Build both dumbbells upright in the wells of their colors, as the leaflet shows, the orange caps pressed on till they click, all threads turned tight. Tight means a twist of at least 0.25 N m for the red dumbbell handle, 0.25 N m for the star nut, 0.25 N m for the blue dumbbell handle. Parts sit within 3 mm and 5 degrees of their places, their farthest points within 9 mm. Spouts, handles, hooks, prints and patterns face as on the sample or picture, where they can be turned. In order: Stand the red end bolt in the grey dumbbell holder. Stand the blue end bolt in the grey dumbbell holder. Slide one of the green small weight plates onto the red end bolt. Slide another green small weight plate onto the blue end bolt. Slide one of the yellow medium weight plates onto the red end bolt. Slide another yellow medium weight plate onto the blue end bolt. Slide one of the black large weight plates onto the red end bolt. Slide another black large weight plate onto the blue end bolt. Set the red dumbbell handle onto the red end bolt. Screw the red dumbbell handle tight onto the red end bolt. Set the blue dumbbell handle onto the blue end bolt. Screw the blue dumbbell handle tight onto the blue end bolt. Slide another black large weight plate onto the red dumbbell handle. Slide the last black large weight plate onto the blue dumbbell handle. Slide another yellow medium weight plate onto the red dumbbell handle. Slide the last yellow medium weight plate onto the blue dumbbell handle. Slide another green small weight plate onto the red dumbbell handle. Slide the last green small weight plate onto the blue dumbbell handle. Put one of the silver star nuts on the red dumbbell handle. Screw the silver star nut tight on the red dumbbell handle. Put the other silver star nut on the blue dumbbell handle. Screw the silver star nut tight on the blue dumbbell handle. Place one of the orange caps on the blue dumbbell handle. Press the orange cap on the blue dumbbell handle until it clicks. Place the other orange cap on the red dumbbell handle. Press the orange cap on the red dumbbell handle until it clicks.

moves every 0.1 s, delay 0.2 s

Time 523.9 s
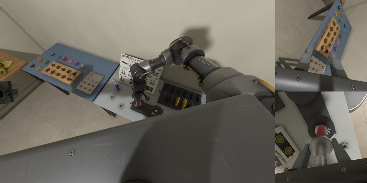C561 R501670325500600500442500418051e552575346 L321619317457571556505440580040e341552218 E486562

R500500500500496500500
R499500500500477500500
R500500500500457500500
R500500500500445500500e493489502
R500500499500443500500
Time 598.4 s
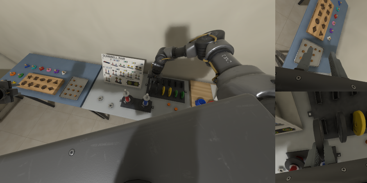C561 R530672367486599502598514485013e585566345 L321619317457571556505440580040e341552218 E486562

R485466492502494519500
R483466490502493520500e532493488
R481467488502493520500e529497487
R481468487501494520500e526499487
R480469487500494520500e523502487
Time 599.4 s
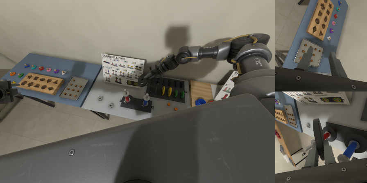C561 R512644356428569495569573504013e612565333 L321619317457571556506440580040e340552218 E486562

R473483482498493520500
R472487481497493521500
R472493482497494520500
R473498482497494520500
R473504483496494520500
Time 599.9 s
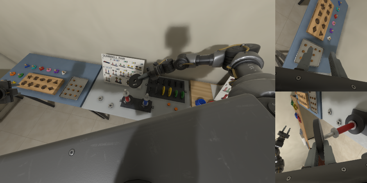C561 R500637348411544484543590507013e611572332 L321619317457571556505440580040e340552218 E486562

R475509484495494520500
R478513485495494520500
R480515487495494519500
R482519488496495514500
R484519489497497509500
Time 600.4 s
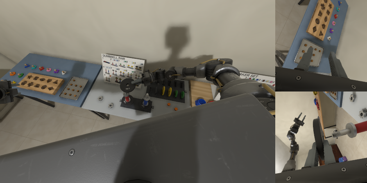C561 R487642340405509471509600502013e598594329 L321619317457571556505440580040e341552218 E486562

R491512492499499505500
hold
hold
R501496499499500502500
hold
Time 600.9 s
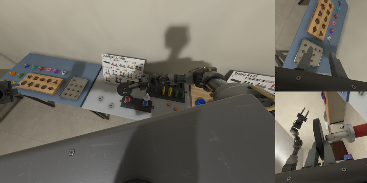C561 R483648337405502469502600501013e592602327 L321619317457571556505440580040e341552218 E486562

R500498500499500503500
R500499500499500504500
R501501500499500504500
R501503500
R501511499499500503500
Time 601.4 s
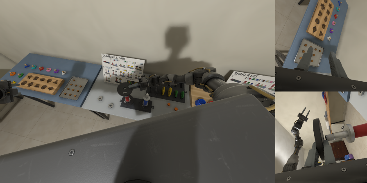C561 R483649337405500469500600500013e591603326 L321619317457571556505440580040e341552218 E486562

R500522499
R500530498
R499532499
R500526499
R500515499
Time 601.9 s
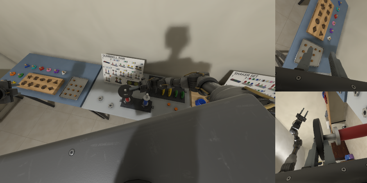C561 R483661337405498468499600499013e584610323 L321619317457571556505440580040e341552218 E486562

R500506500500501501527
hold
hold
hold
hold
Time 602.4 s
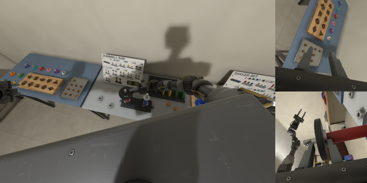C561 R483665338405498469498600500040e580613322 L321619318457571556505440580040e340552218 E486562

hold
hold
hold
R512499503
R524499508500500499500
R535498512501501497500
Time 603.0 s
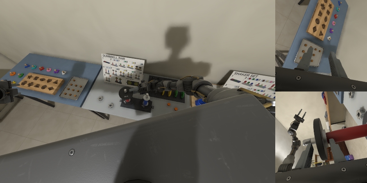C561 R483665337405498469498600499040e580613321 L321619318457571556505440580040e340552218 E486562

R536497512502501495500
R532499511503503490500
R525501509504505485500
R522502508505506482500
R522502508505506482497e527465511
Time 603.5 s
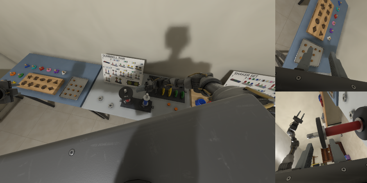C561 R498665343404508472508600502040e595604324 L321619317457571556506440580040e340552218 E486562

R522503508504506482500
R523503509503506482500
R523503509503506482500
R523503509503506481500
R523504508503505481500
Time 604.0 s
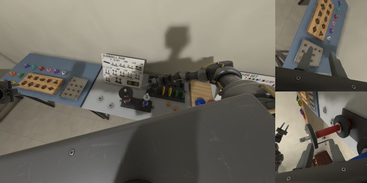C561 R508666347408537483536593506037e605591327 L321619317457571556505440580040e340552218 E486562

R523504509502505482500
R524504510501506482500
R523504510501506482500
R523505510501506481500
R524506510501506481500
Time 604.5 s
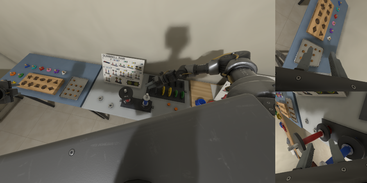C561 R521668352425566495566575504037e612577330 L321619318457571556505440580040e340552218 E486562

R523506510500506481500
R523506511500506481500
R522507511499506481500
R523509511499506481500e482488514
R521510511498506481500
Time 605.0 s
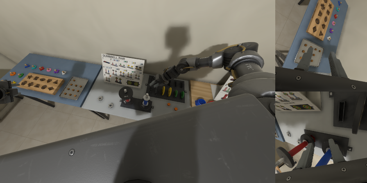C561 R533671357451587502587549497037e609570334 L321619318457571556505440580040e340552218 E486562

R521511511498506481500
R520513511498506481500
R518515510498506482500
R515517507497506482500
R513517505497505483500
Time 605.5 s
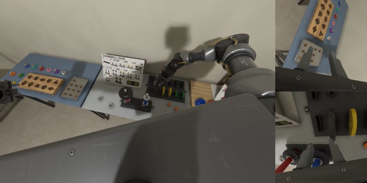C561 R543676362478598503597522487037e600568340 L321619317457571556505440580040e340552218 E486562

R508511503498503488500
hold
R501500500
hold
hold
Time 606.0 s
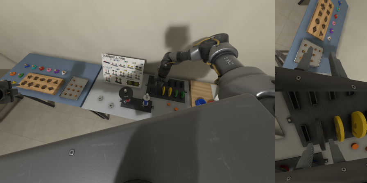C561 R548682365501600500598499480037e587570344 L321619317457571556505440580040e341552218 E486562

R500507500500500501500
R500515501
R500521501
R500522500
R500519499500500501500
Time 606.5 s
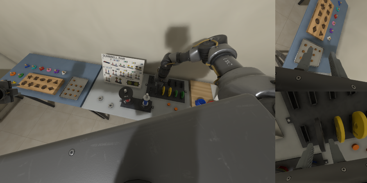C561 R548686365500600500598500480037e586574343 L321619318457571556505440580040e340552218 E486562

R501514499
hold
hold
R500500500
R500500500500500500462
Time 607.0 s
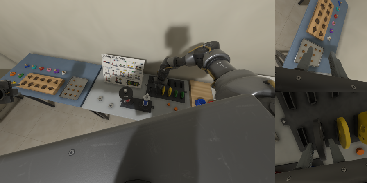C561 R548693365499600500598501480037e584578342 L321619317457571556506440580040e340552218 E486562

hold
hold
hold
hold
hold
hold
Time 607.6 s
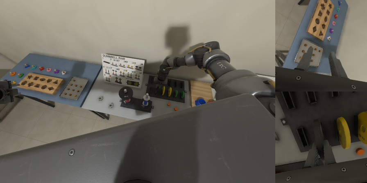C561 R548693365499600500598501480013e584578342 L321619317457571556505440580040e340552218 E486562

hold
R500487500
R500473500e509478504
R499456502501500502500e518467504
R498445501501500505500e527464501
R496447499502501511500e540468493
R494454498504501517500e547476486
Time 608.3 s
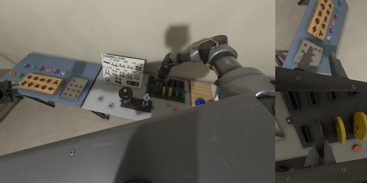C561 R548683365498600500598502480013e587572342 L321619317457571556506440580040e340552217 E486562

R493461495504500520500e549484480
R491462493505500520500e547486477
R490462489505500520500
R488463486505500520500
R487463483504500521500
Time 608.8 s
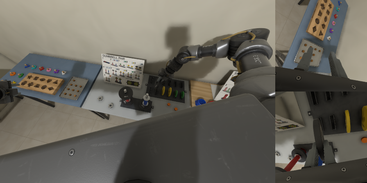C561 R544662363470595507593531480013e608561336 L321619317457571556506440580040e340552218 E486562

R487465481504500521500
R487467479504500520500
R487469477505500520500
R486471475505500521500
R486473473504500521500
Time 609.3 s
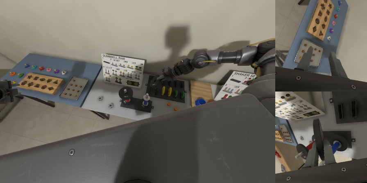C561 R539646354440579513577562483013e627559322 L321619317457571556506440580040e340552218 E486562

R485476471504499521500
R486480470505499521500
R486487468505500521500
R486493468504500521500
R486502469504500521500e497526494
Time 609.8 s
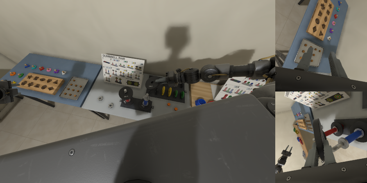C561 R531635339415549519548587490013e639565307 L321619317457571556506440580040e340552218 E486562

R488510473504500520500e490531500
R490518479504500520500
R491522484505500521500
R493524488505500519500
R495522491504500517500
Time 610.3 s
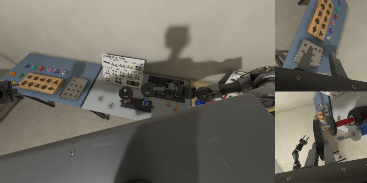C561 R525642327404517521516599496013e634582306 L321619317457571556505440580040e340552218 E486562

R497512494503500511500
hold
hold
hold
hold
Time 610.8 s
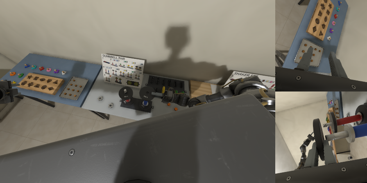C561 R524649325402502521502600500013e628594304 L321619317457571556505440580040e340552218 E486562

R501498500500500503500
R501500499501500504500
R500503499
R500507499
R499515500
R500526499
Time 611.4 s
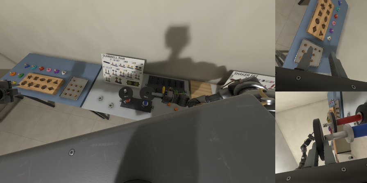C561 R524650325402500521500600500013e627596304 L321619317457571556506440580040e340552218 E486562

R500531499
R500530499
R499520499
R499512499500500502527
hold
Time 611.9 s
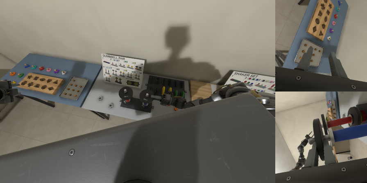C561 R524663324402500521500600500013e621605301 L321619317457571556506440580040e340552218 E486562

hold
hold
hold
R501501500
hold
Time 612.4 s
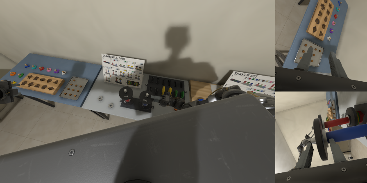C561 R524665325402499521499600501040e619608301 L321619318457571556505440580040e340552218 E486562

hold
hold
R513499497
R527498494501500499500e513490495
R541498492503500495500e522480495
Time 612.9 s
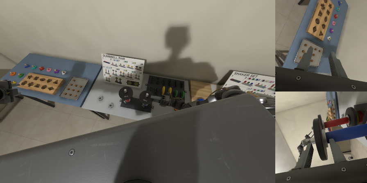C561 R524666325402498521498600500040e619608300 L321619318457571556505440580040e340552218 E486562

R545497491505500491500e527471497
R542497492507500486500
R536497494508499483500
R532497496509498482500
R532497497509497482500
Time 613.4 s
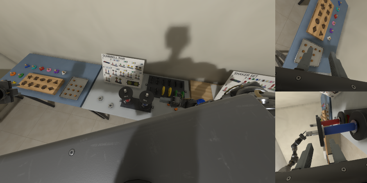C561 R544664321403511521513599508040e630597299 L321619318457571556506440580040e340552218 E486562

R532496497508496482500
R533495498508495482540
R532494499508495482540
R532494501508495482540
R531492503508494482540
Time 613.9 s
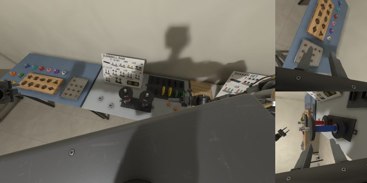C561 R562662320411540520544586526057e643573295 L321619318457571556506440580040e340552218 E486562

R531491505507493482534
R530490508507492482500
R528489511506492482500
R524489515506491482500
R520489520505491483500
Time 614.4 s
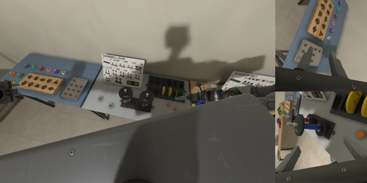C561 R576658322423562517563566541105e650560288 L321619318457571556506440580040e340552218 E486562

R511492525504490483500
R504496529504490482500
R495501529504490482500
R490505528504489483500
R486509525502489483500
